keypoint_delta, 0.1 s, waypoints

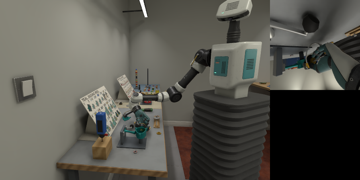R 35 431 913, -1 -5 -100, 63 78 -4, 19, tips 14 30 124, 24 63 125, 6 64 125, -10 40 63, -21 39 56. Base. Camera 1300, 0 21 98, 100 2 0

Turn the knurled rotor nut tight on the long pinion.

R499498500502497499499512500t500496500i500503500m500503500r500500501l500500501 B500500500
